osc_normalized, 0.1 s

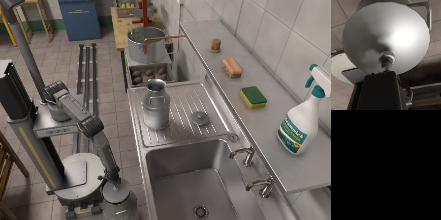R 312 -337 510, 0 0 -100, -5 -100 0, 0. Camera 429 -1205 1992, 17 71 -68, 98 -22 2

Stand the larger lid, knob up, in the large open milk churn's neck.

[-0.001, -0.001, -0.036, 0.000, 0.000, 0.000, 1.00]
